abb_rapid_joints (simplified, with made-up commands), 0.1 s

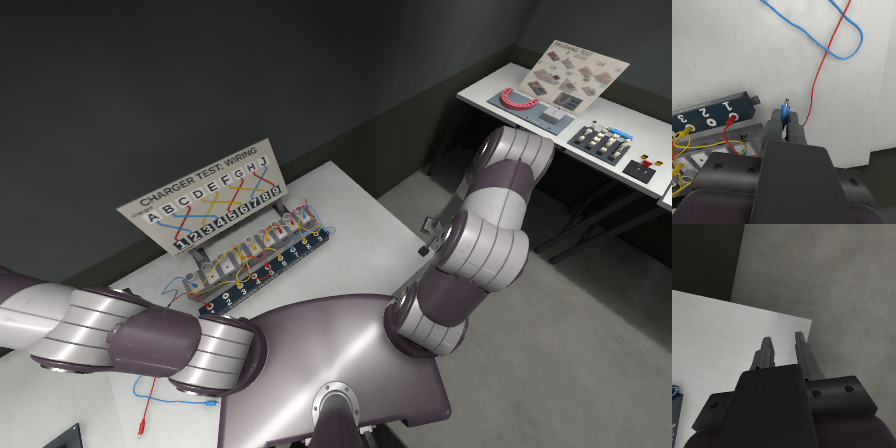R joints 37 27 37 113 0 -24 0, 365 -420 183, 37 -28 -89, -61 -80 0, 32. L joints 70 53 -2 121 -5 6 119, 178 514 145, 0 2 -100, -7 100 2, 11. Torso joints 845. Base. Camera 8 -9 907, 52 -8 -85, -15 -99 0
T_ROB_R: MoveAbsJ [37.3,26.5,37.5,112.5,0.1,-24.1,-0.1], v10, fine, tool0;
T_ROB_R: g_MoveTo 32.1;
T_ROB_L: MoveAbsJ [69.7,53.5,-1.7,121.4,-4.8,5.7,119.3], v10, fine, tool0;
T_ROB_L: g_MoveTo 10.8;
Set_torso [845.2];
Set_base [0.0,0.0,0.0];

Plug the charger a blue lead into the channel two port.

T_ROB_L: MoveAbsJ [68.7,43.5,1.3,133.6,-5.9,-10.9,113.1], v500, fine, tool0;
T_ROB_L: g_MoveTo 0.1;
